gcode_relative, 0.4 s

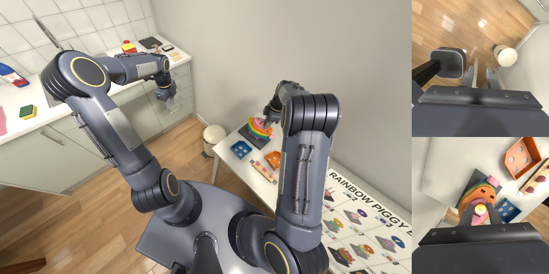R 585 -112 155, 0 0 -100, -99 -16 0, 34. L 469 401 219, 0 0 -100, 100 0 0, 29. Base. Camera 38 27 750, 49 19 -85, 37 -93 0

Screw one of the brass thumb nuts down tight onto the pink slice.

T1 G91 G1 X-0.6 Y0.0 Z-0.9 A-0.2 B0.0 C49.7 S34.4
